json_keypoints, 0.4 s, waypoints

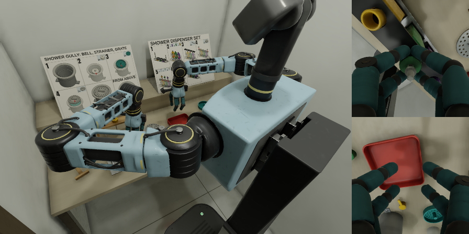R 494 -123 131, 0 0 -100, 94 -33 0, 31, tips 18 -24 131, 19 24 131, -19 24 131, -19 -24 131. L 416 172 153, 0 0 -100, 65 -76 0, 0, tips 19 8 130, 19 -8 130, -19 -8 130, -19 9 129. Base. Camera -116 428 778, 55 -50 -66, -63 -77 6
{"right": {"points": [493.9, -122.9, 250.8, 469.5, -114.5, 130.9, 517.6, -131.5, 130.7], "thumb": [18.3, -23.6, 131.2], "index": [18.6, 23.6, 131.2], "middle": [-18.6, 23.9, 130.8], "ring": [-18.6, -23.6, 131.1]}, "left": {"points": [415.8, 172.0, 272.6, 422.6, 164.2, 152.6, 409.6, 179.3, 152.5], "thumb": [18.8, 7.9, 129.9], "index": [18.6, -8.0, 129.7], "middle": [-18.6, -8.2, 130.0], "ring": [-18.6, 8.6, 129.5]}, "base": [0.0, 0.0, 0.000]}

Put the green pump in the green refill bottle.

{"right": {"points": [493.9, -122.9, 250.8, 469.3, -114.6, 130.8, 517.7, -131.6, 130.7], "thumb": [18.3, -23.8, 131.2], "index": [18.6, 23.7, 131.1], "middle": [-18.6, 23.4, 131.1], "ring": [-18.6, -24.0, 131.2]}, "left": {"points": [415.7, 171.7, 271.1, 429.2, 163.8, 151.1, 402.8, 179.3, 151.0], "thumb": [19.0, 13.5, 129.9], "index": [18.6, -13.8, 129.9], "middle": [-18.6, -13.8, 130.1], "ring": [-18.6, 12.8, 129.7]}, "base": [-0.2, 0.0, 0.000]}
